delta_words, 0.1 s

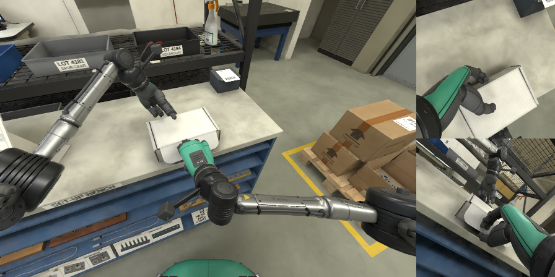R -66 402 290, -23 82 53, -33 -57 75, 12, tips 15 32 125, 23 57 124, 6 60 125, -10 40 66, -21 39 60. L -122 365 441, 62 66 -43, 18 -65 -74, 62, tips 15 -9 124, 24 -84 126, 6 -87 126, -10 -40 66, -21 -40 60. Base. Head 0 42. Camera 643, 0 74 68, 100 0 0

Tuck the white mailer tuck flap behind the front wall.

R left 3 up 12 away 9 tipnear 1 open 5t500500500i501507502m500503501r500500500l501500500 L left 1 up 1 away 1 tipnear 2 close 3t500500500i500500500m500505499r500500500l500500500 B500500500 E501500
